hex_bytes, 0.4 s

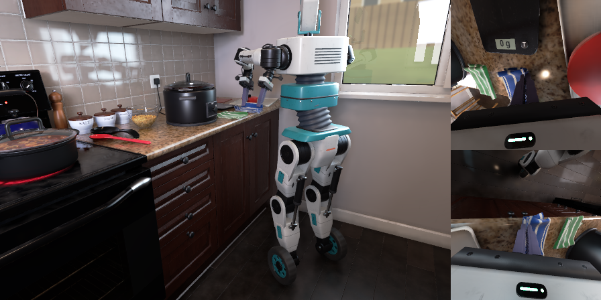R 205 284 1776, -32 90 -31, -49 -44 -76, 3. L 114 286 1835, -15 89 -42, 48 44 76, 3. Base. Camera 1226, -1 31 95, 100 3 0

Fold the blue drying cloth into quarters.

7FE8067EF800800800AF07FE7F57EA800800800AF2800800800
